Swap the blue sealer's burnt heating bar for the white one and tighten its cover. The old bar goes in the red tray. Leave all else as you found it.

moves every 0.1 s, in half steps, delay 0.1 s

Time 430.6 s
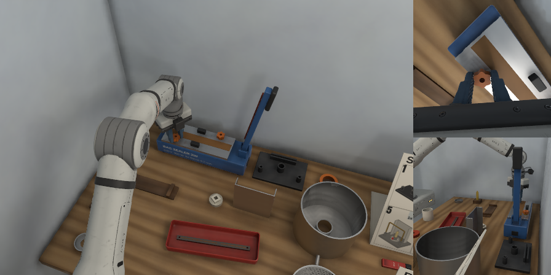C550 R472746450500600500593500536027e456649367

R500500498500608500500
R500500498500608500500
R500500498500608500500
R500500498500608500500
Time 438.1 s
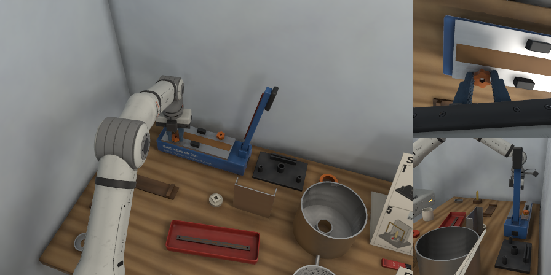C550 R472747450500600501595500470027e456649367

R500498498500608500500
R500498498500608500500
R500498498500608500500
R500498498500608500500
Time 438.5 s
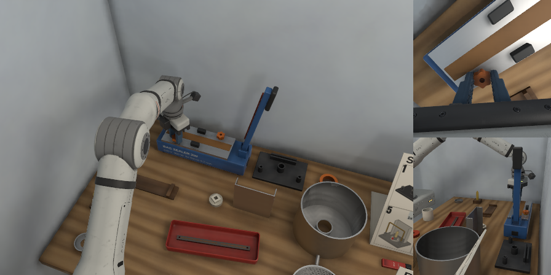C550 R472747450500600501547500412027e456649367

R500498498500608500500
R500498498500608500500
R500498498500608500500
R500498498500608500500
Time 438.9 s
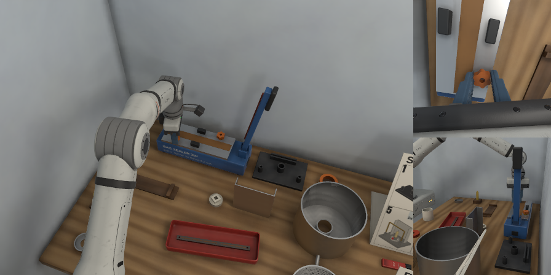C550 R472747450500600501471501404027e456649367

R500498498500608500500
R500498498500608500500
R500498498500604500500
R500498498500590500500
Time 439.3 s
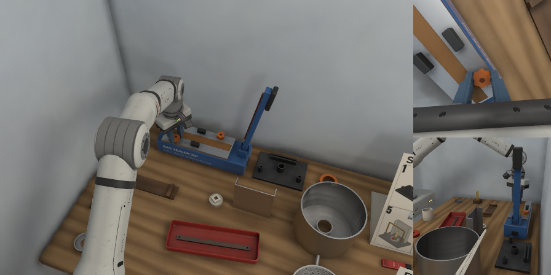C550 R472747450500600500413500452027e456649367

R500498498500568500510
R500498498500538500508
R500498498500514500500
hold
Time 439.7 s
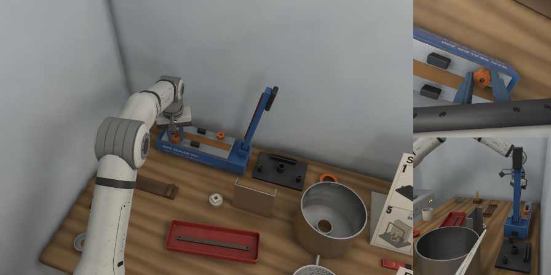C550 R472747450500600500400500491033e456649367

R500500500500494500500
R500500500500458500500
R500500500500418500500
R500498500500396500500
